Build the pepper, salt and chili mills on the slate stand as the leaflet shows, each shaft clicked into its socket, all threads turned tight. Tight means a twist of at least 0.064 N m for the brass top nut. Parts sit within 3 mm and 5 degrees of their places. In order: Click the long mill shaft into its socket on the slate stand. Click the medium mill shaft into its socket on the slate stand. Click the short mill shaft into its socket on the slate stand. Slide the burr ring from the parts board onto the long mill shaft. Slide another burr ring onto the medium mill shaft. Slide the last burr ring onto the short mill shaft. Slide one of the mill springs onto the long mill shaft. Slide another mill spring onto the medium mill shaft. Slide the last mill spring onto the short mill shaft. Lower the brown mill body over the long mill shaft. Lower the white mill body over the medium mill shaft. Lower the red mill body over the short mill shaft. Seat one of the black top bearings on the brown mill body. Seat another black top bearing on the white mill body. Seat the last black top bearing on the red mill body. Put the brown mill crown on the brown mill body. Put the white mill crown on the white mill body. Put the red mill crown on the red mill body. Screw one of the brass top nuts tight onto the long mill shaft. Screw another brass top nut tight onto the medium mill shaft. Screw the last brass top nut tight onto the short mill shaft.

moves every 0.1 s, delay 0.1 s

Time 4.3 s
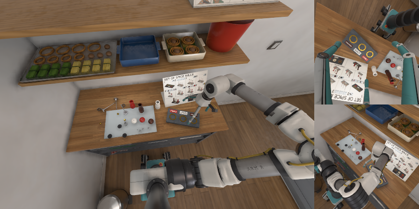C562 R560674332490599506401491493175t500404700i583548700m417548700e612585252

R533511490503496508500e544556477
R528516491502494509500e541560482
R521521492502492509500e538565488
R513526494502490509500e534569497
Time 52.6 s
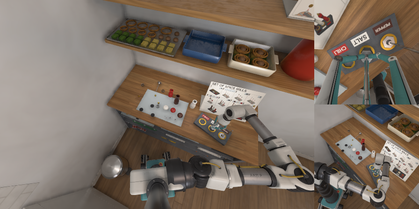C561 R616731322500600500484500401012t500487699i510506699m490506699e639643237

R499503499
R499502499
R498502499
hold
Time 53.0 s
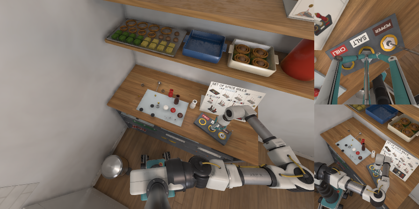C561 R617733322500600500484500401012t500487699i510506699m490506699e640643237

R498500499
hold
hold
hold
R500506499
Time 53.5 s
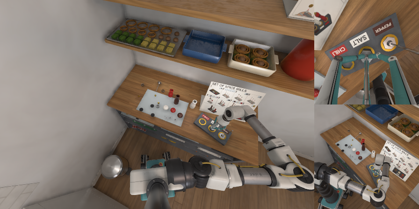C561 R617734322500600500484500401012t500487699i510506699m490506699e640643238

R501512499500500501500
R501515499500501501500
R500511499500503501500
R499506499500504500500
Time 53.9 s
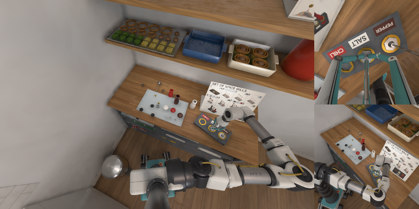C561 R617737322499600499484499401012t500487699i510506699m490506699e640643238

R499503499501505500500
R499503499501505500500
R499504498500505500500
R499507499500504500500
